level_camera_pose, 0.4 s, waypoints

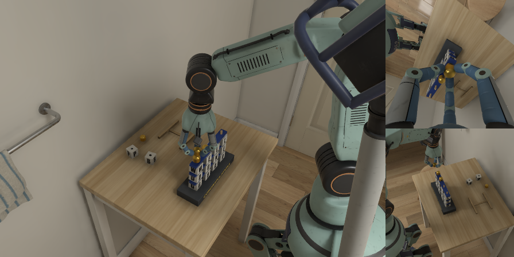R 31 653 656, -1 100 -1, -84 0 55, 20, tips 0 -19 146, 16 9 146, -15 8 146. Base. Camera 880, 2 66 75, 100 -3 0
R508663414499600499416500555020t500500500i500500500m500500500 B500500500

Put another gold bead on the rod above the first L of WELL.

R518666434500600500416500555005t500502499i496498498m503498498
